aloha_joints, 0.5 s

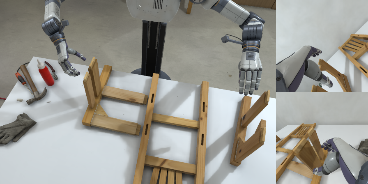R joints 7 73 -9 114 96 -43 32, 501 -277 1050, -1 71 -70, 100 1 0, 77, tips 15 0 124, 21 93 126, 4 93 126, -13 93 122, -27 94 107. L joints -6 64 27 121 52 -54 11, 534 452 1151, 53 13 -84, -85 15 -51, 96, tips 15 12 123, 21 -106 124, 4 -106 125, -13 -107 122, -28 -104 102. Torso joints 754. Base. Camera 1133 150 1887, -54 -12 -83, -22 98 0
[-0.107, 1.115, 0.469, 2.116, 0.905, -0.949, 0.189, 1.00, 0.015, 0.012, 0.123, 0.021, -0.106, 0.124, 0.004, -0.106, 0.125, -0.013, -0.107, 0.122, -0.028, -0.104, 0.102, 0.121, 1.270, -0.162, 1.989, 1.679, -0.750, 0.557, 0.81, 0.015, 0.000, 0.124, 0.021, 0.093, 0.126, 0.004, 0.093, 0.126, -0.013, 0.093, 0.122, -0.027, 0.094, 0.107, 0.754, 0.000, 0.000, 0.000]

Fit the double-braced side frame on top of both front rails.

[-0.210, 1.019, 0.320, 2.138, 0.431, -0.944, 0.136, 1.00, 0.015, 0.012, 0.123, 0.021, -0.106, 0.124, 0.004, -0.106, 0.125, -0.013, -0.107, 0.122, -0.028, -0.104, 0.102, 0.123, 1.269, -0.162, 1.989, 1.678, -0.751, 0.558, 0.81, 0.015, 0.000, 0.125, 0.021, 0.093, 0.126, 0.004, 0.093, 0.126, -0.013, 0.094, 0.121, -0.027, 0.094, 0.107, 0.754, 0.000, 0.000, 0.000]
